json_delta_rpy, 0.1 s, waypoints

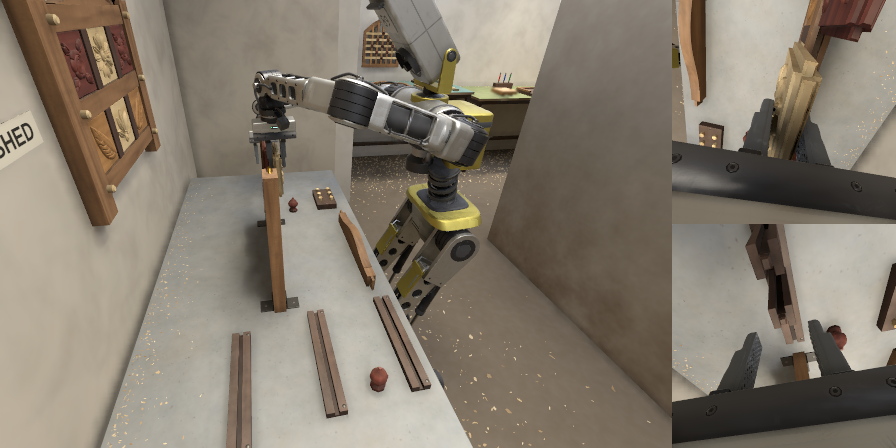R 501 -453 160, 0 25 -97, -100 -1 0, 50. L 471 4 328, -3 0 -100, 100 2 -3, 23. Base. Camera 509 930 695, -19 -83 -53, -98 21 3

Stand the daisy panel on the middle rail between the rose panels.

{"right": {"position": {"x": 0.0, "y": 0.0, "z": 0.2}, "rotation": {"roll": -0.2, "pitch": 0.4, "yaw": 0.0}}, "left": {"position": {"x": 24.2, "y": 1.5, "z": -2.0}, "rotation": {"roll": -0.1, "pitch": -1.8, "yaw": -1.0}, "grip": 0.00}, "base": {"forward": -0.4, "left": -0.1, "turn_left": 0.0}}
